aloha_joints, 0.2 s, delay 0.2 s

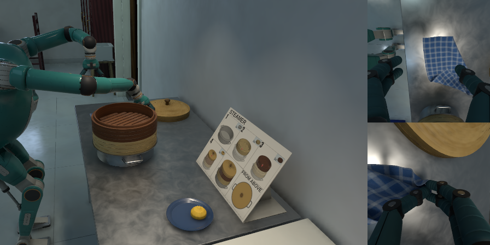R joints 100 37 -81 58 -116 59 -109, 739 -134 50, 50 -5 -86, 82 -29 49, 0, tips 0 -7 144, 12 3 146, -12 1 145. L joints 115 57 -76 110 -77 89 78, 445 91 201, -1 0 -100, 100 0 -1, 92, tips 0 55 146, 12 -54 147, -12 -54 147. Torso joints 418. Base. Camera 304 -1670 764, 35 84 -42, 93 -36 6
[2.015, 1.001, -1.332, 1.920, -1.349, 1.546, 1.361, 0.73, 0.000, 0.055, 0.146, 0.012, -0.054, 0.147, -0.012, -0.054, 0.147, 1.737, 0.645, -1.422, 1.018, -2.027, 1.030, -1.909, 0.00, 0.000, -0.007, 0.144, 0.012, 0.003, 0.146, -0.012, 0.001, 0.145, 0.418, 0.000, 0.000, 0.000]

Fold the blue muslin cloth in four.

[2.015, 1.001, -1.332, 1.920, -1.349, 1.546, 1.361, 0.74, 0.000, 0.056, 0.146, 0.012, -0.054, 0.147, -0.012, -0.055, 0.147, 1.737, 0.645, -1.422, 1.018, -2.027, 1.030, -1.908, 0.33, 0.000, -0.032, 0.145, 0.012, 0.030, 0.147, -0.012, 0.030, 0.147, 0.418, 0.000, 0.000, 0.000]
